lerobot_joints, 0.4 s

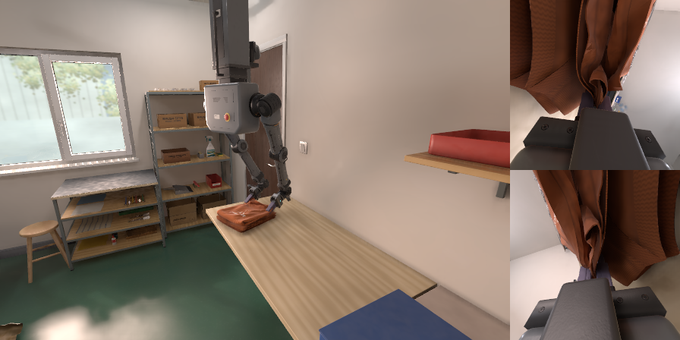R joints 23 -11 -1 11 -3 -95 -76, 193 -107 856, -88 0 -48, 48 0 -88, 11. L joints 24 -11 0 10 -3 -95 -76, 191 107 856, -88 -1 -48, -48 0 88, 11. Torso joints 716. Base. Camera -966 -1142 1587, 68 68 -27, 70 -71 -2
{"right_j1.pos": 23.4, "right_j2.pos": -11.1, "right_j3.pos": -0.8, "right_j4.pos": 10.7, "right_j5.pos": -2.7, "right_j6.pos": -95.5, "right_j7.pos": -76.2, "right_grip.pos": 11, "left_j1.pos": 23.6, "left_j2.pos": -11.0, "left_j3.pos": -0.1, "left_j4.pos": 10.2, "left_j5.pos": -3.1, "left_j6.pos": -95.3, "left_j7.pos": -76.0, "left_grip.pos": 11, "t1.pos": 716.1, "forward.pos": 0.0, "left.pos": 0.0, "turn_left.pos": 0.0}

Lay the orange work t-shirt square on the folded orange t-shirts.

{"right_j1.pos": 18.9, "right_j2.pos": -10.3, "right_j3.pos": 0.4, "right_j4.pos": 19.7, "right_j5.pos": -13.1, "right_j6.pos": -99.8, "right_j7.pos": -67.2, "right_grip.pos": 32, "left_j1.pos": 17.9, "left_j2.pos": -10.6, "left_j3.pos": 0.1, "left_j4.pos": 21.3, "left_j5.pos": -9.0, "left_j6.pos": -100.4, "left_j7.pos": -70.7, "left_grip.pos": 33, "t1.pos": 716.3, "forward.pos": 0.0, "left.pos": 0.0, "turn_left.pos": 0.0}
